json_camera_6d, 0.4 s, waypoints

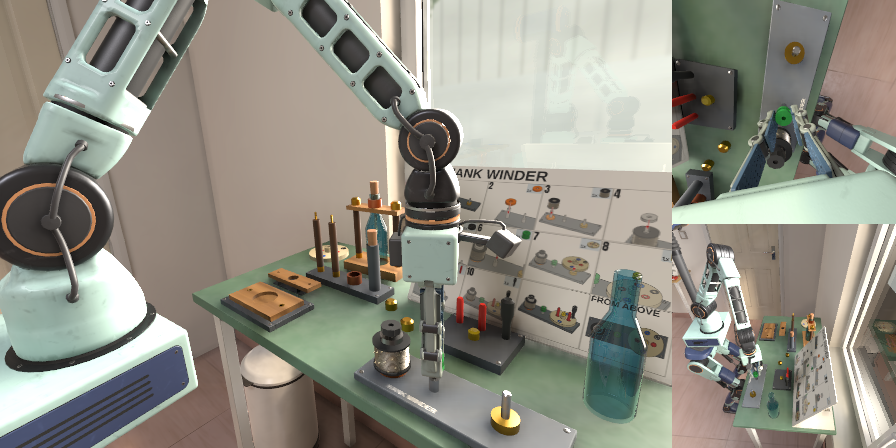R 130 172 489, 8 96 28, -33 29 -90, 25. Base. Camera 1157, -8 -96 -27
{"arm": {"position": [0.130, 0.172, 0.489], "rotation": [0.942, 0.020, -0.336, -0.327, 0.285, -0.901], "gripper": 0.025}, "base": [0.000, 0.000, 0.000]}

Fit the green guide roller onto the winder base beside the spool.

{"arm": {"position": [0.130, 0.181, 0.492], "rotation": [0.942, 0.020, -0.335, -0.327, 0.285, -0.901], "gripper": 0.019}, "base": [0.000, 0.000, 0.000]}
